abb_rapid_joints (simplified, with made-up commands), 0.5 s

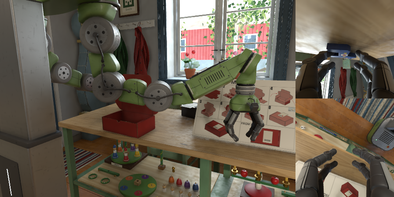R joints 63 7 59 51 69 -157 -114, 317 -624 110, 1 0 -100, -49 87 0, 39, tips 18 -28 147, 18 28 147, -18 27 147, -18 -28 147. L joints -2 37 19 30 -18 -53 -31, 822 269 28, 65 36 -67, -48 88 0, 52, tips 19 34 147, 18 -34 147, -18 -33 147, -18 34 147. Torso joints 716. Base. Camera -453 -717 403, 83 52 -21, 52 -85 -3
T_ROB_R: MoveAbsJ [63.0,6.8,59.2,50.9,69.3,-157.2,-113.9], v10, fine, tool0;
T_ROB_R: g_MoveTo 39.1;
T_ROB_R: Set_thumb [18.4,-27.5,146.8];
T_ROB_R: Set_index [18.4,27.6,146.8];
T_ROB_R: Set_middle [-18.4,27.2,146.8];
T_ROB_R: Set_ring [-18.4,-27.7,146.7];
T_ROB_L: MoveAbsJ [-1.8,36.5,19.5,29.9,-17.8,-53.3,-30.7], v10, fine, tool0;
T_ROB_L: g_MoveTo 52.0;
T_ROB_L: Set_thumb [18.8,34.0,147.0];
T_ROB_L: Set_index [18.4,-34.0,146.8];
T_ROB_L: Set_middle [-18.4,-33.4,146.9];
T_ROB_L: Set_ring [-18.4,33.5,146.8];
Set_torso [715.8];
Set_base [0.0,0.0,0.0];

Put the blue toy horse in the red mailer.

T_ROB_R: g_MoveTo 39.5;
T_ROB_R: Set_index [18.4,28.2,146.7];
T_ROB_R: Set_middle [-18.4,27.3,146.7];
T_ROB_R: Set_ring [-18.4,-28.0,146.8];
T_ROB_L: MoveAbsJ [-1.8,36.6,19.4,29.8,-17.8,-53.3,-30.7], v10, fine, tool0;
T_ROB_L: g_MoveTo 23.1;
T_ROB_L: Set_thumb [18.8,17.9,147.0];
T_ROB_L: Set_index [18.4,-18.5,146.9];
T_ROB_L: Set_middle [-18.4,-17.9,146.9];
T_ROB_L: Set_ring [-18.4,18.1,146.9];
